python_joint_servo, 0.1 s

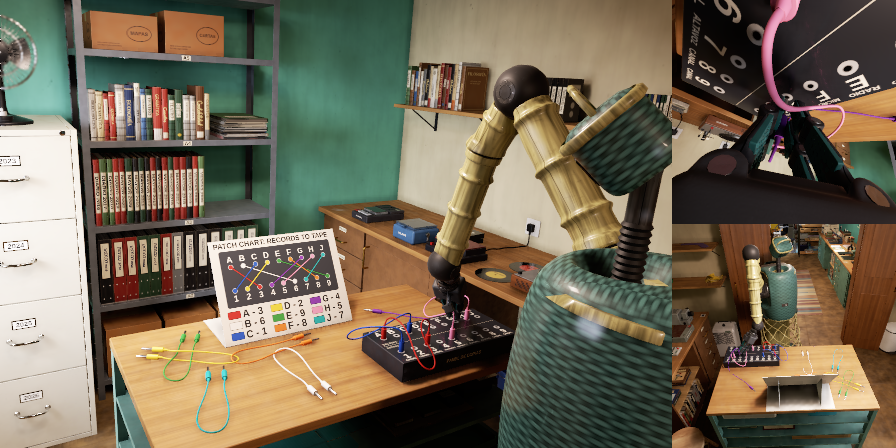R joints 146 6 -10 130 -93 -35 154, 583 -467 930, 14 -63 -77, 98 22 0, 12. Torso joints 599. Camera -149 907 1575, 64 -72 -26, -74 -67 5
arm.servo_j([2.557, 0.097, -0.180, 2.263, -1.624, -0.611, 2.684])
arm.gripper.move(0.012)
torso.move(0.599)

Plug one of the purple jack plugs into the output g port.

arm.servo_j([2.550, 0.096, -0.180, 2.264, -1.632, -0.610, 2.695])
arm.gripper.move(0.000)
